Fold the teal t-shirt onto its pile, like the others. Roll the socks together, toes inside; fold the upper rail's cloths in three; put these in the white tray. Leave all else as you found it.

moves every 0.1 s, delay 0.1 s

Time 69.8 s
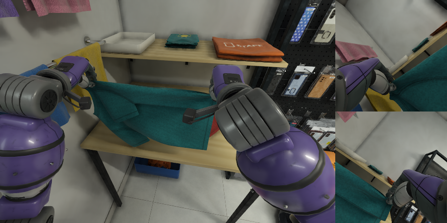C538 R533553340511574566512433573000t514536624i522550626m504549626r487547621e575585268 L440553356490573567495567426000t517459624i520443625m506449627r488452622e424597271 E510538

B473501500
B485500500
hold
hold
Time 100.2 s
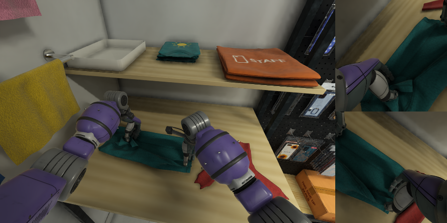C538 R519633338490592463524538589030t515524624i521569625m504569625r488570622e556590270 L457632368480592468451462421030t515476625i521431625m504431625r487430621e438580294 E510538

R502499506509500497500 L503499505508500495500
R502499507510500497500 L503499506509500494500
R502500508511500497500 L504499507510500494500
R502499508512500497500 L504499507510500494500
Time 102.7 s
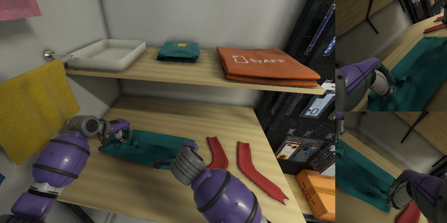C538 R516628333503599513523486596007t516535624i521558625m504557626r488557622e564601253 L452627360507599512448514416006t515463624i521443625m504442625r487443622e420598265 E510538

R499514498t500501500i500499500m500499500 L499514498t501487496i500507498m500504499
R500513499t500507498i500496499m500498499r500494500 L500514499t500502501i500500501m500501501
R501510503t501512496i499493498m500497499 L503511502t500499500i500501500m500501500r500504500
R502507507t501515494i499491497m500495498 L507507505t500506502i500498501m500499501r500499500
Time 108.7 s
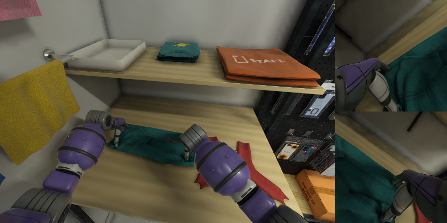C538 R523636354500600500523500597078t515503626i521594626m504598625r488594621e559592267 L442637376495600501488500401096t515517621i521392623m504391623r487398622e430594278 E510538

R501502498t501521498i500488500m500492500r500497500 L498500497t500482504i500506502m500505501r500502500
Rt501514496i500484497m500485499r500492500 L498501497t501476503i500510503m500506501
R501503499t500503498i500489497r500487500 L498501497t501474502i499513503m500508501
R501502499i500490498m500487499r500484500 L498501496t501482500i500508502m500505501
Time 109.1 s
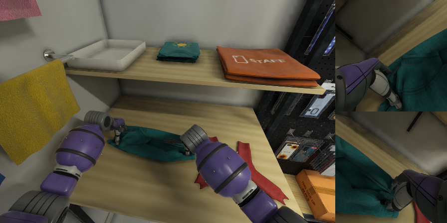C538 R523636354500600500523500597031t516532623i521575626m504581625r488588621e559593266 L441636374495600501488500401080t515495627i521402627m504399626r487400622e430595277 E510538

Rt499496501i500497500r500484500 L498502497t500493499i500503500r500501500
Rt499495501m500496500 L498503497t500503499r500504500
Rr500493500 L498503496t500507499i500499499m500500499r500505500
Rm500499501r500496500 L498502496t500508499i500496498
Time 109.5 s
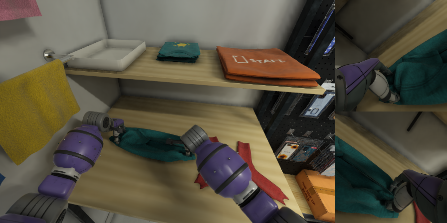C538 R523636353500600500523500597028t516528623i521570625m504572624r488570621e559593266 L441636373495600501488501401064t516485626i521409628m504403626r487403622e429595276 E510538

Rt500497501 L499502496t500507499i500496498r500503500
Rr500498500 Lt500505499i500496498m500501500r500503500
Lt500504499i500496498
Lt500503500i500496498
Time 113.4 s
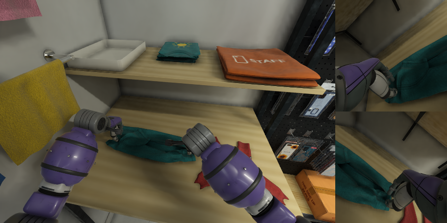C538 R522623345501600505519495598013t515532624i521559625m504560625r488561622e565594262 L443623362493600506490505401019t515470624i521434625m504439625r487438622e426599267 E510538

R498505501499501500500t499500500i500501500m499500500 L501505501t500492498i500506499m500502499
R498505501t500506499i500497500m500498500 L501505501499500500500t501485495i500509498m500504499
R497504502499500500500t499494502i500504501m500502501 L502504501499500500500t500503501i500499501m500499501
R497504502t500502500i500499500m501500500 L502504501t500497500i500502500m500501500
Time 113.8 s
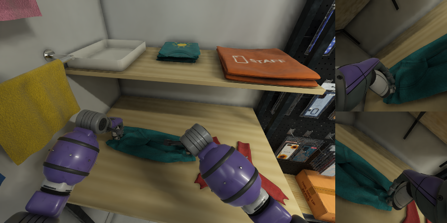C538 R521625345501600503521496598005t515538623i521557624m504558625r488561622e564594263 L444625363494600504489504401000t516457621i521444623m504443624r487439622e427599268 E510538

R497505501499501500500t500496502i500503501m500502501 L501505501498501499500t499510503i500496501m500497501
R498505501499501500500t500497501 L501505501
R498505502499501501500 L501504501
R498504502499501501500 L501504501499500500500t500502501i500499501
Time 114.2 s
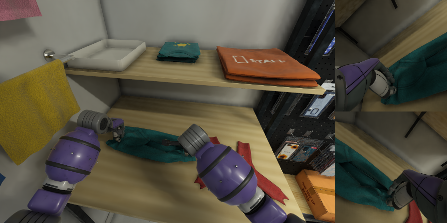C538 R520627346501600502521498598010t515534624i521559625m504560626r488561622e562594263 L445627363495600502488502401011t515466624i521440625m504440625r487439622e427599269 E510538

R497504502 L501505501
R497504502499500500500 L501504501499500500500
R498504501 L501504501
R499502501
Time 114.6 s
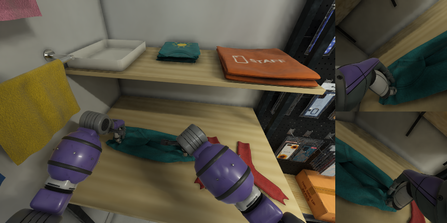C538 R519629346500600500522500598012t515533624i521560625m504560626r488561622e561594264 L445629363495600501488500401012t515467624i521439626m504440625r487439622e428599269 E510538

L500501501500501500500
R499500500500501500500
hold
hold
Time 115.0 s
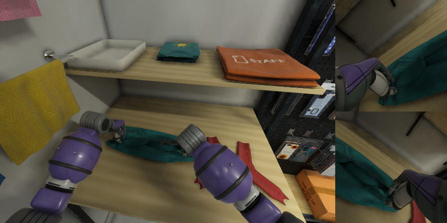C538 R518630347500600500523500597012t515533624i521560625m504560626r488561622e560594264 L445629364495600501488500401012t515466624i521439626m504440625r487439622e428599269 E510538

R501502500 L500502500
R501505500 L500504500
R500508500 L500508499
R500509500 L500509499
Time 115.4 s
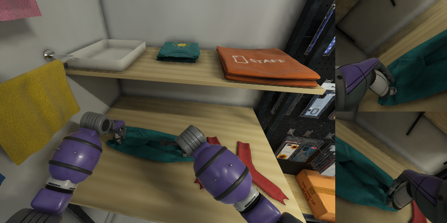C538 R519631347500600500523500597012t515533624i521560625m504560626r488561622e560594264 L445630364495600501488500401012t515466624i521439626m504440625r487439622e428599269 E510538

R500509500 L500510500
R500509500 L500510500
R500509498 L500509498
R499506495 L499506496
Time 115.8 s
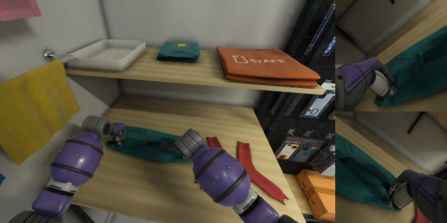C538 R519635347500600500523500597012t515533624i521560625m504560626r488561622e559595263 L445635364495600501488500401012t515466624i521439626m504440625r487439622e428600268 E510538

R499503493 L498503493
R499501492 L498501492
R499501491 L498500491
R499500491e505502497 L497500491i500501500
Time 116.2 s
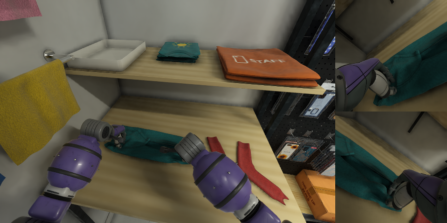C538 R518636344500600500523500597012t515533624i521560625m504560626r488561622e560597261 L445636361495600501488500401012t515466624i521439626m504440625r487439622e428601266 E510538

R499500491 L497500492
R499500492 L497501491i500501499
R499500492 L498500492
R499500491 L498500491
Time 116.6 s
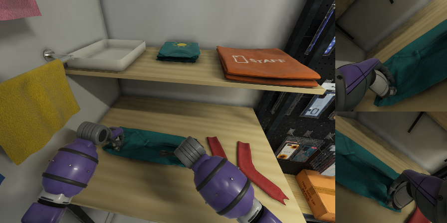C538 R518636340500600500523500597012t515533624i521560625m504560626r488561622e562598259 L443635357495600501488500401012t515466624i521440625m504440625r487439622e426602262 E510538

R499501491 L498501491
R499501491 L498501492
R499500493 L498501494
R499500495 L498500495i500500501
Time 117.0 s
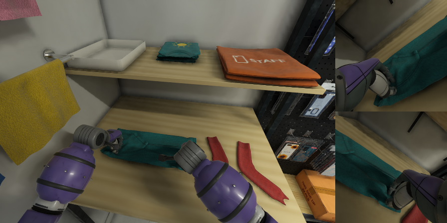C538 R517636336500600500523500597012t515533624i521560625m504560626r488561622e563599256 L443635354495600501488500401012t515466624i521440625m504440625r487439622e424603258 E510538

hold
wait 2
Lm499500500
R500499500t500503500i500497500m500496500r500496500 L500500500t500497500i500504500m500503500r500504500
R500497500t501506499i500496499m500498499r500493500 L500497500t500494499i500505499m500501500r500506500
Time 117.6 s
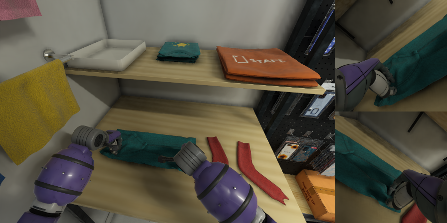C538 R517636335500600500523500597012t515533624i521560625m504560626r488561622e563599256 L442635353495600501488500401012t515466624i521440626m504440625r487439622e424603258 E510538

R500493500t502518494i500490496m500494497 L500493500t501483494i499511496m500505498r500506499
R500489500t503527488i499485494m500492496r500495499 L500489500t503474488i499516493m500508496r500505499
R500486501t502521490 L500486501t502480491i499511495m500507497
R501486503500498500500t503518492i499488495 L499486503500499500500t502486494i500510496m501503499
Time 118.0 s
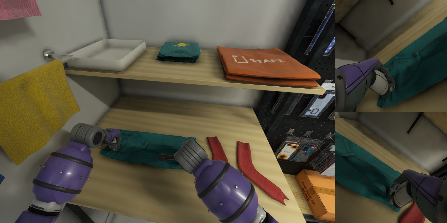C538 R517632335500600500523500597000t514547620i520555624m504553623r488553621e563599257 L442631353495600501488500401000t514454621i521447624m504447622r487447621e423602259 E510538

R502486505500496499500t503511495i500490496m501498499r500499500 L498486505500498500500t503489495i500509496
R503490506500491498500t503509497m501498500 L497490506500496501500t501507503i500498501m500496502r500498500
R502494506500486498500t501490504i501502501m500504502r500504500 L497493507500493501500t500509503m499497502r500496500
R503496507500483497500 L497495508499492502500t500508503
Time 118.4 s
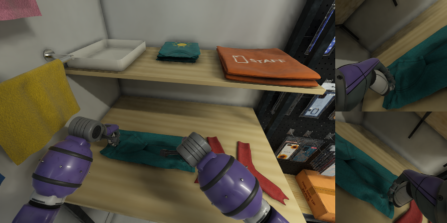C538 R518627337502600500513499599000t515547621i521555624m505553623r488552621e564597259 L441627355494600501492500400000t515456622i521445625m504445624r487447621e424601261 E510538

R503496508501483497500e515490507 L497496509499492502500
R503496509501483497500m500501501 L496497510500492502500
R504496510501483498500 L496497510500493502500i500499500
R504497510500483498500 L496497510500492502500
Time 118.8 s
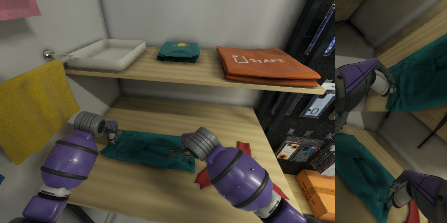C538 R519626341506600502489498599004t515538624i521556625m504557625r488557621e570593261 L440625359491600499504500400004t515463624i521444625m504443625r487444621e426600265 E510538

R503497508500485498500 L496497510500493502500
R502498505500491498500 L498498506500496501500
hold
hold
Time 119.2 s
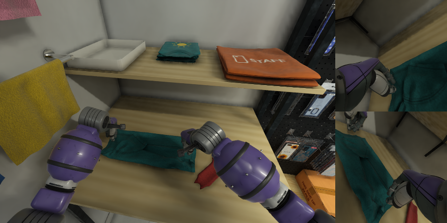C538 R521625344508600504471499596004t515538624i521556625m504557625r488557621e574590264 L438624362490599498512499401004t515463624i521444625m504443625r487444621e429599269 E510538

R500501501500497500500 L499501500500498500500
R501502502500492500500 L498502501500496500500
R501502504501488499500 L497503502500493501500
R501503505501485499500 L496503502500491501500
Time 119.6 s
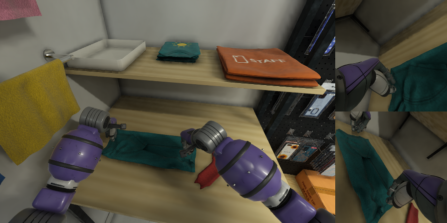C538 R521625344508600504464499593004t515538624i521556625m504557625r488557621e575589264 L438625362490599498515499401004t515463624i521444625m504443625r487444621e429599269 E510538

R501504505501483499500 L496504502500490501500
R501504505501482499500 L496504502501491501500
R501503506501482499500 L496504502501491502500
R501504505501483500500 L496504502500490502500
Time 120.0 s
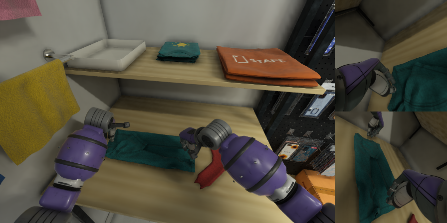C538 R521627347509599508442498582004t515538624i521556625m504557625r488557621e577586265 L436627363489599497529500404004t515463624i521444625m504443625r487444621e432600270 E510538

R501504505501483500500 L496504502500490501500
R501505505501482499500 L496504502501490501500
R501505505501484499500 L496505502501491501500
R501507503501487499500 L497508502500493501500
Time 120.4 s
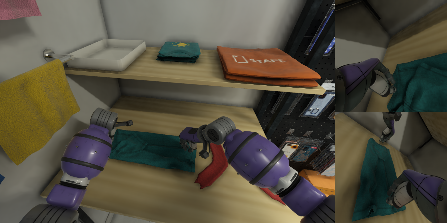C538 R521628349507599512424498565004t515538624i521556625m504557625r488557621e579583268 L434628363487599496542502409004t515463624i521444625m504443625r487444621e435600272 E510538

R501511502500492500500 L497512501500496501500
R500514502500497500500 L499515500
R500515500 L499515500
R500512500 L500512500
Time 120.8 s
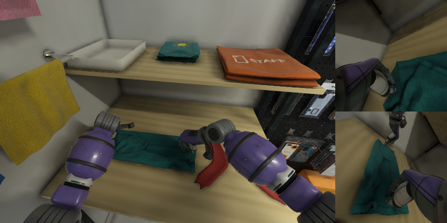C538 R521633350506599512418498557004t515538624i521556625m504557625r488557621e578582269 L433633364487599495547502412004t515463624i521444625m504443625r487444621e437600272 E510538

R500509499 L500509501
R498507498 L500507502
R496506494500502500500 L499505505500502500500
R493504489500504500500 L498503509501504500500
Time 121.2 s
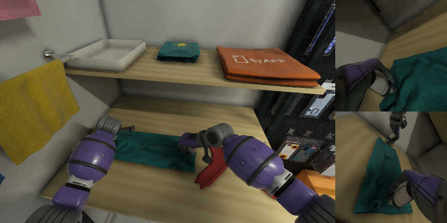C538 R521637349507599513418498557004t515537624i521556625m504557625r488557621e577584268 L433637365487599495546502411004t515463624i521444625m504443625r487444621e437600271 E510538

R491503485500505500500 L496502512501505500500
R490503484499506500500 L496502514501506500500i501499501
R490503484499506500500 L497502514501506500500
R489503484499506500500 L497502513501506501500
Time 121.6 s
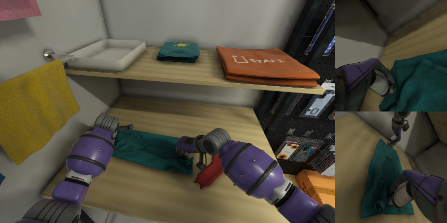C538 R517637344507599512423498563003t514538624i521556625m504557625r488557621e577587265 L432637370486599498540503408004t514463624i521445625m504443625r487444621e436599274 E510538

R489503484500505500500i500501501 L498502513501506501500t501499500i500498501
R488503484500505500500t501499501 L498502513501506500500
R489503484499506499500 L500503513501506500500
R488503484499506500500t502499501e497507493 L501503513501506500500t502499500i500497501
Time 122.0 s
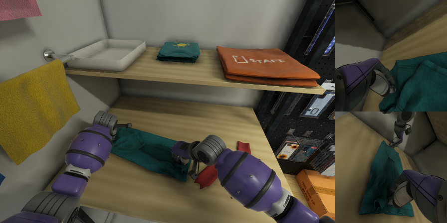C538 R513637338508599512428497569003t514538624i521556625m504557625r488557621e577590261 L431637375486599500532505405004t514463624i521445625m504443625r487444621e435596277 E510538

R489503484499505500500 L503503512501506500500
R489503484499505500500i501501500 L504503512501506501500
R488503484499506500500t502498500 L505503512501506501500t502499500
R488503485499506500500 L507503511501506500500
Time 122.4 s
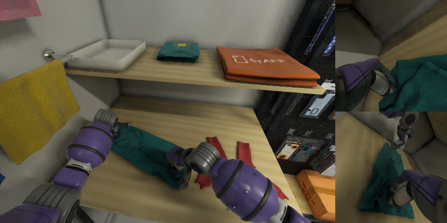C538 R508637331509599511433498574003t514538625i521556625m504557625r488557621e575593258 L433637380485599503523506403004t514463624i521444626m504443625r487444621e435594281 E510538

R488503485500506500500 L508503511501507500500i500498500
R488503484500506499500 L510503511501507500500
R488503484499506499500 L511503510501507500500t503500500
R488503485499506500500 L511503510501506500500
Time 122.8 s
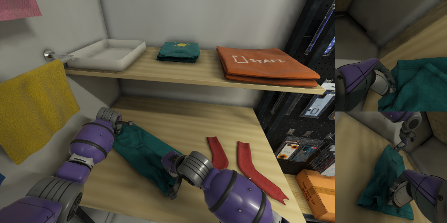C538 R503637324510599510441498581004t515537624i521556625m504557625r488557621e571598254 L437637385485599506513508401004t514462624i521443626m504443625r487444621e436591284 E510538

R487503486499506500500 L512503509501506500500i500500499
R487503486500506500500i500501501 L512502509501507500500i500501500
R486503486500507500500 L513503508501507500500
R487503486499507500500 L514503508501507500500
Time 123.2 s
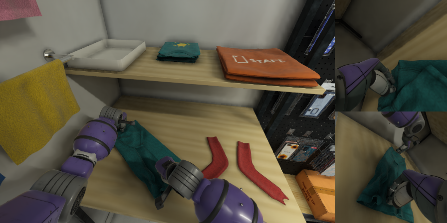C538 R498637320511599510447497585004t515537624i521556626m504557625r488557621e567601252 L441637389485599508505509401004t515462624i521443625m504443625r487444621e438589286 E510538

R486504487499506500500i500502500 L515503507501507500500t503501501
R486504487499506499500 L516503507501507499500
R485503487499506499500 L517503507501507499500t503502501
R485503488499507500500 L517503505501507500500
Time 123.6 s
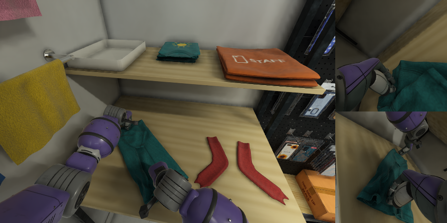C538 R492637314512599508455498589004t515537624i521556625m504557625r488557621e561604249 L447637392487598511495511401004t515462624i521443626m504443625r487444621e440587289 E510538

R486503489500507500500 L519503504501507500500
R486503489500506500500 L520503504501507499500
R487503490500506500500 L519503503501506499500t504502500
R487503491499506500500 L519503502501506500500
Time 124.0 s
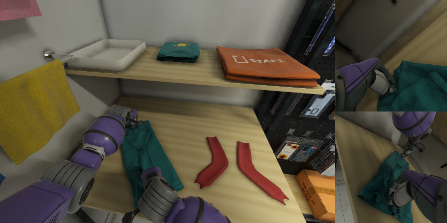C538 R486637310512599507464497593004t515537624i521557625m504557625r488557621e552606246 L455637394488598514485512402004t515462624i521443626m504443625r487444621e443586291 E510538

R487503492499506500500e485502499 L519503502501507500500
R487503493500506499500e485501499 L519503501501507500500
R489503494500505499500t501498501 L516503500501505499500
R492503495499504500500 L512503500500504499500
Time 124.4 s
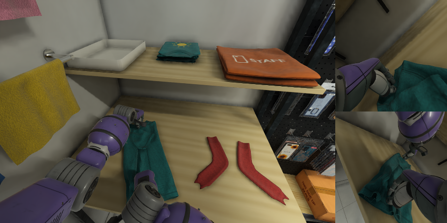C538 R481637307513599506471498596004t515537624i521557625m504557625r488557621e548607246 L462637395489598517477514404004t516463624i521443626m504443625r487444621e445586291 E510538

R496503497i500501500
Lt502501501
L501503500500500500500
Ri500500501
hold
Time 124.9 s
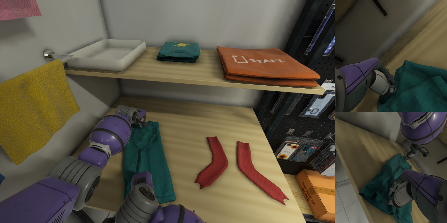C538 R480637306513599506474498596004t515538624i521557625m504557625r488557621e545607245 L464637395490598517474514404005t516463625i521443626m504443625r487444621e446585292 E510538

Rt501495501i500503501m500503500r500503500 Lt502504500i500498499m500497500r500497500
R500500500t501488500i500510500m500508500r500509500 L500500499t502510500i500492500m500492501r500491500
R500496499t501484500i500515500m500510500r500509500 L501496499t501515500i500489500m500490501r500491500
R500490500t501484499i500515499r500508500 L500490499t500515499r500492500
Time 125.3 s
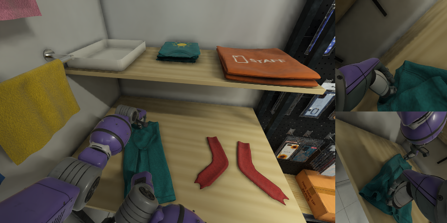C538 R480636306513599505474498596014t516532625i521561626m504562625r488562621e545607245 L464636394490598517474514404015t517468624i521439625m504438625r487438621e446585291 E510538

R502485500t500494499i500506499 L500485498t499506500i500496500
R506483499t499502500i500499500 L500484493t499499500
R513486497500501501500t499505501i500496501 L502485486499500500500t499496500
R523488495500502502500 L504487472498501499500
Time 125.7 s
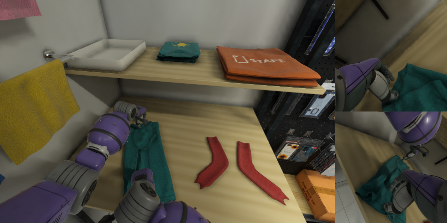C538 R481630305513599505474498596030t516523624i521570625m504567625r488568621e545606246 L464630393490598517474514404029t516477624i521433625m504433626r487432621e444587290 E510538

R532491494499503503500i500498500 L506488460497502498500t499498500
R537493492499504504500e532502488 L506491453496502497500
R538495492499504504500e534500487 L507492452496502497500
R539495492499504504500 L507493451496502498500
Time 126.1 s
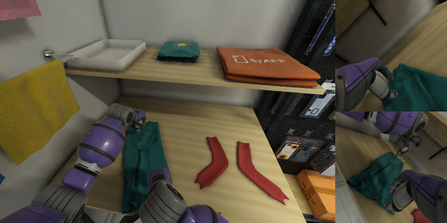C538 R495627303508600504479498598026t515526625i521567626m504567625r488568621e555607242 L467626376494599513473511404026t515474624i521433625m504433626r487432621e438595280 E510538

R539495493499504504500 L507493451496502498500
R540496493499504504500 L508494450495502497500
R537497493499503504500 L510495452495502497500e489510475
R532498495499503503500 L514497454496502498500
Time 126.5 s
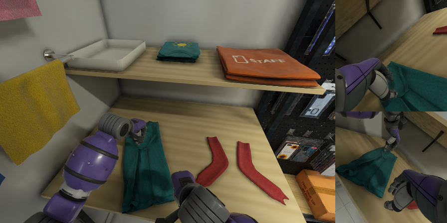C538 R511625300502600503484498599026t515526625i521567626m504567625r488568621e569607235 L470623355497600508470507405026t515474624i521433625m504433626r487432621e433602267 E510538

R526499497499503502500 L519499455497502498500
R520500498499503502500 L524501456497502498500
R517501499500503502500 L527503458497502498500
R517501499500503502500 L528505459498502498500
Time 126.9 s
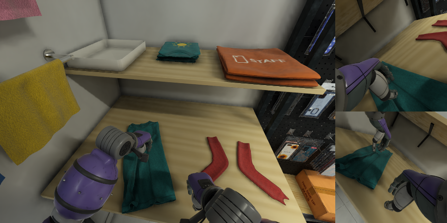C538 R522624298497600502489498599026t515526625i521567626m504567625r488568621e579604227 L480622334501600504468504405026t515474624i521433625m504433626r487432621e433607254 E510538

R517501499500503501500e515494492 L528505459498503497500
R517501499500503501500 L528504459497503497500
R516502500500503502500 L528503460
R516502500500503502500 L528504459498502498500
